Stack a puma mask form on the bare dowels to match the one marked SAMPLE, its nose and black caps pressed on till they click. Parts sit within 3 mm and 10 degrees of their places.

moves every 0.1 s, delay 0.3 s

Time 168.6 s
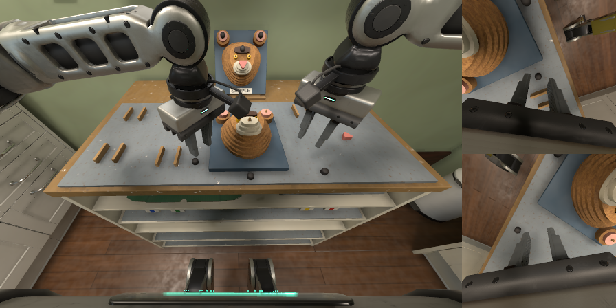C550 R546570313502600503433499574031e609513278 L483572311494600506429500429031e415525304 E500550

R512516496500506500500 L537509492502530501500
R505509498 L535509492503530500500
R501505500 L530510493503525500500
R500502500500500500500 L521510495502517500500
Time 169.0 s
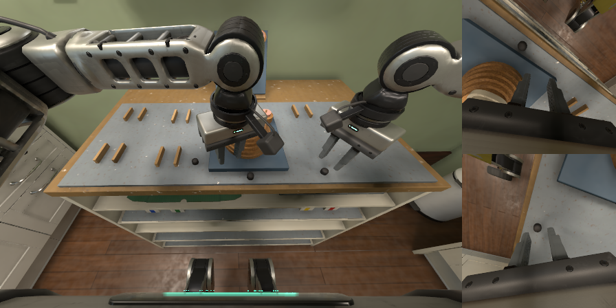C550 R557580308500600500449500586031e618520269 L499576307495599512405499469031e430527308 E500550

L512509497501510500500
L504507499
L501504500
hold
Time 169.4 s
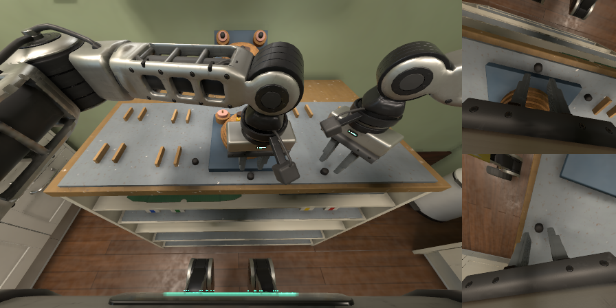C550 R558582308500600500449500586031e618521268 L509580305499599516400499497031e439529309 E500550

hold
hold
L499503500
L499506500500500499500
L499510500
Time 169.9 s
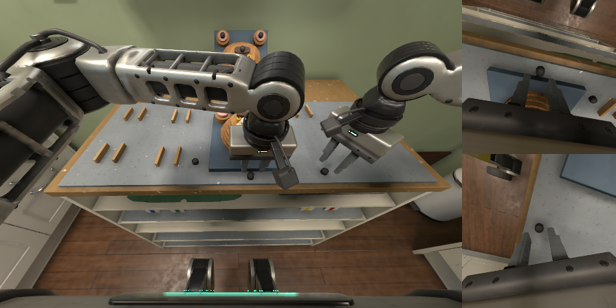C550 R558582308500600500449500586031e618521268 L509581305499599516400499498031e439529309 E500550

L499513500
L500514500
L500512500
L500508500
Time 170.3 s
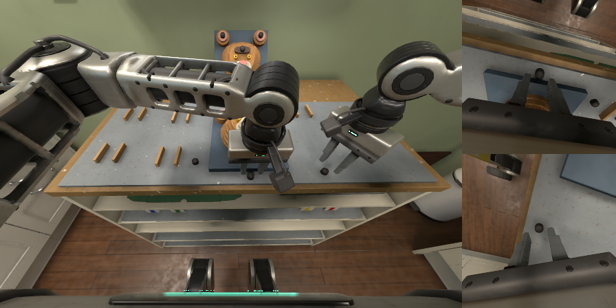C550 R558582308500600500449500586031e618521268 L509584305500599516400500498031e438531309 E500550

L500504499500500500469
L500501500
hold
hold
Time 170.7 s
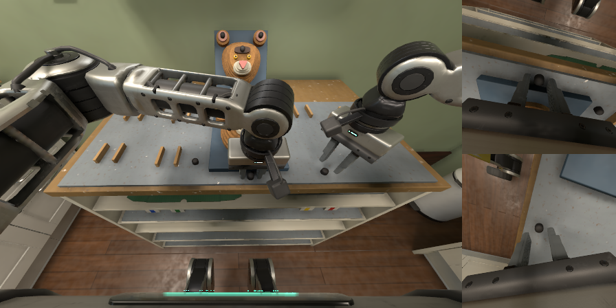C550 R558582308500600500449500586031e618521268 L509589305500599516400500498016e438533309 E500550

L500499500
L500495500
L500488501
L498477506500499500500
L495466512500497500500
